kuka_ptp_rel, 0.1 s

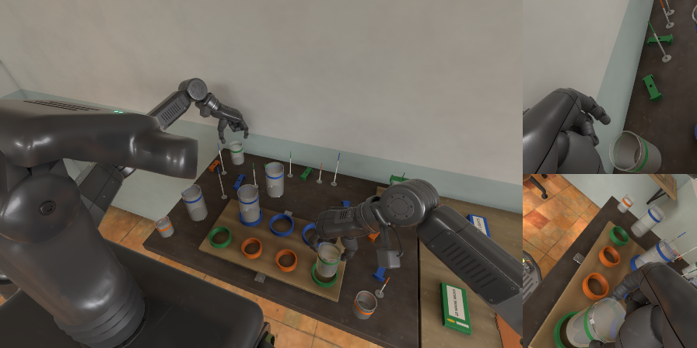R joints 86 71 -72 127 115 -69 -37, 327 -189 123, 0 0 -100, 0 100 0, 29, tips 15 16 124, 15 75 125, 6 45 62, -10 42 56, -22 42 51. L joints 86 31 -61 51 89 -73 -35, 666 225 116, 0 0 -100, -64 77 0, 45, tips 15 -6 124, 15 -88 125, 6 -44 74, -10 -40 66, -21 -39 60. Torso joints 253. Base. Camera -5 -198 652, 66 32 -68, 39 -92 -6

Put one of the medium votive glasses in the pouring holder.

R: PTP_REL {A1 -0.77, A2 0.08, A3 -0.36, A4 0.13, A5 -0.69, A6 0.66, A7 -0.35}
R: GRIP(13.2)
L: PTP_REL {A1 -0.73, A2 0.00, A3 0.08, A4 -0.02, A5 -0.14, A6 0.58, A7 -0.33}
L: GRIP(38.3)
L: SET_thumb({thumb_x 0.0, thumb_y -3.3, thumb_z 0.0})
L: SET_index({index_x 0.5, index_y 3.7, index_z 0.0})
L: SET_middle({middle_x 0.0, middle_y 0.0, middle_z -1.1})
L: SET_ring({ring_x 0.0, ring_y 0.0, ring_z -1.0})
L: SET_little({little_x -0.1, little_y 0.0, little_z -1.0})
